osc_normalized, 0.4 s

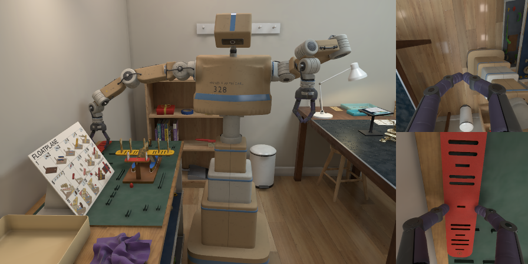R 93 -773 35, 4 0 -100, -9 100 0, 45, tips 0 -31 146, 0 31 146. L 347 321 298, 0 0 -100, 0 -100 0, 0, tips 0 9 145, 0 -5 146. Base. Camera 1678 14 667, -94 -12 -31, -12 99 -1

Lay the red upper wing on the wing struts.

[-0.002, 0.000, 0.076, 0.004, 0.002, 0.014, 0.53, 0.000, 0.045, -0.010, 0.000, -0.064, -0.016, 0.001, -0.002, 0.000, 0.000, 0.000, 0.000, 1.00, 0.000, 0.000, 0.000, 0.000, 0.000, 0.000, 0.000, 0.000, 0.000]
